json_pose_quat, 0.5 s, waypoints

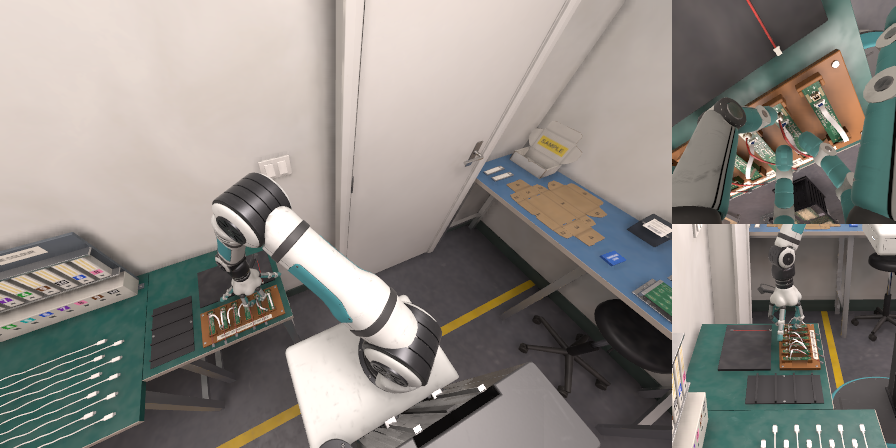R 469 298 850, -9 -2 -100, -99 -7 9, 31, tips 0 -24 147, 110 -36 131, 14 19 147, -14 19 146, -113 -37 129. Base. Camera 12 158 1731, 58 -26 -77, -40 -92 0
{"arm": {"position": [0.469, 0.298, 0.850], "rotation": [0.036, 0.733, -0.679, -0.025], "gripper": 0.031, "thumb": [0.000, -0.024, 0.147], "index": [0.110, -0.036, 0.131], "middle": [0.014, 0.019, 0.147], "ring": [-0.014, 0.019, 0.146], "little": [-0.113, -0.037, 0.129]}, "base": [0.000, 0.000, 0.000]}

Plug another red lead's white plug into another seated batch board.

{"arm": {"position": [0.452, 0.297, 0.846], "rotation": [-0.034, 0.710, -0.702, 0.037], "gripper": 0.045, "thumb": [0.000, -0.030, 0.147], "index": [0.114, -0.037, 0.128], "middle": [0.018, 0.025, 0.147], "ring": [-0.018, 0.025, 0.147]}}
